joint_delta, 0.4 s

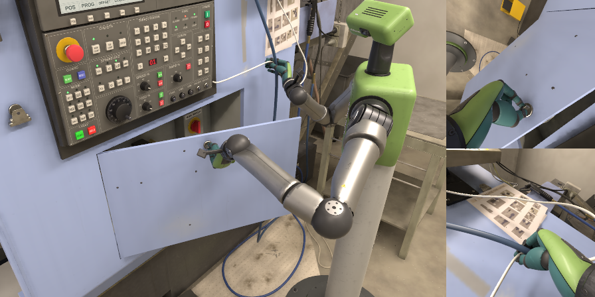R joints 27 28 -41 135 -71 -95 133, 484 -250 578, 96 -14 25, -20 -94 26, 0, tips 15 46 125, 21 52 126, 5 43 124, -12 47 122, -28 49 109. L joints 21 74 -18 118 -87 48 -22, 537 275 431, 67 -74 0, -3 -3 100, 0, tips 16 -40 124, 17 -54 125, 7 -45 63, -10 -43 56, -22 -42 51. Camera 99 1254 1069, 32 -80 -51, -93 -36 -1

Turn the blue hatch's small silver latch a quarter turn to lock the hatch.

R499512526506495492496500t506538478i497478489m500493496l500500500 L498503500506496497505501t502466481i507535477m500500500r500500500l501500501
